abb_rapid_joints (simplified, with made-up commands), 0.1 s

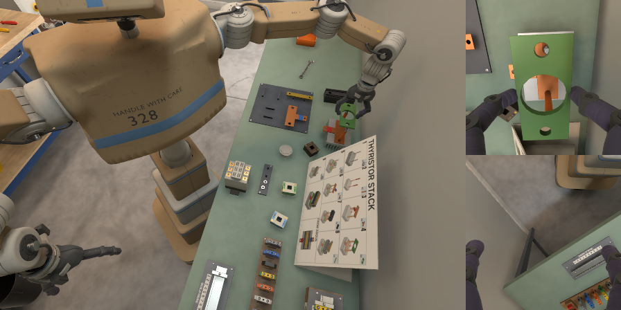R joints -31 140 24 126 -50 22 69, 314 -352 290, 0 0 -100, 0 100 0, 126, tips 0 -74 146, 0 74 147. L joints 80 75 -92 56 -79 4 -69, 298 650 153, 0 0 -100, 78 63 0, 54, tips 0 36 146, 0 -35 147. Torso joints 667. Base. Camera 567 -106 918, -43 29 -86, 58 82 -1
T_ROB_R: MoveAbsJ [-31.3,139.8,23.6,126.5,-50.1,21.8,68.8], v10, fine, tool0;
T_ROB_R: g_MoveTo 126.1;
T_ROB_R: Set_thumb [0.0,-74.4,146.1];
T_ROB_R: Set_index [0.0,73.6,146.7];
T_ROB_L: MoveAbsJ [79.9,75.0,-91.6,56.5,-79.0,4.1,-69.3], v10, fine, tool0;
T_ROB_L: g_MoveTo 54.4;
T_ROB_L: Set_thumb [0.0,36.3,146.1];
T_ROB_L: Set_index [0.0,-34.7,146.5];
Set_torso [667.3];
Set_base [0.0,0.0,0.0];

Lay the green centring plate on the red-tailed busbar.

T_ROB_R: MoveAbsJ [-31.2,139.8,23.6,126.6,-50.1,21.8,68.9], v10, fine, tool0;
T_ROB_L: MoveAbsJ [79.2,73.1,-92.0,53.7,-78.0,4.6,-70.1], v150, fine, tool0;
T_ROB_L: g_MoveTo 39.5;
T_ROB_L: Set_thumb [0.0,28.9,145.0];
T_ROB_L: Set_index [0.0,-25.0,145.1];
Set_base [0.1,-0.2,0.0];
